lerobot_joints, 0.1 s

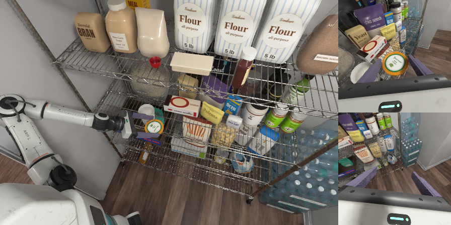R joints 5 61 23 137 -102 81 30, 437 -284 1049, 66 36 -66, 26 -93 -24, 128. L joints 30 118 -49 137 -143 16 68, 449 378 1001, 80 -16 -57, -19 -98 0, 97. Torso joints 345. Camera 330 -94 1782, 24 53 -81, 88 -47 -5
{"right_j1.pos": 4.7, "right_j2.pos": 61.3, "right_j3.pos": 22.7, "right_j4.pos": 137.4, "right_j5.pos": -102.0, "right_j6.pos": 81.4, "right_j7.pos": 29.6, "right_grip.pos": 100, "left_j1.pos": 29.9, "left_j2.pos": 117.6, "left_j3.pos": -49.2, "left_j4.pos": 136.8, "left_j5.pos": -143.0, "left_j6.pos": 15.7, "left_j7.pos": 67.7, "left_grip.pos": 76, "t1.pos": 345.3}

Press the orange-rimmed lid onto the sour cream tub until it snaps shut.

{"right_j1.pos": 4.8, "right_j2.pos": 61.4, "right_j3.pos": 22.7, "right_j4.pos": 137.4, "right_j5.pos": -102.0, "right_j6.pos": 81.3, "right_j7.pos": 29.7, "right_grip.pos": 100, "left_j1.pos": 26.6, "left_j2.pos": 129.5, "left_j3.pos": -51.9, "left_j4.pos": 132.4, "left_j5.pos": -137.9, "left_j6.pos": -0.7, "left_j7.pos": 64.8, "left_grip.pos": 72, "t1.pos": 345.1}
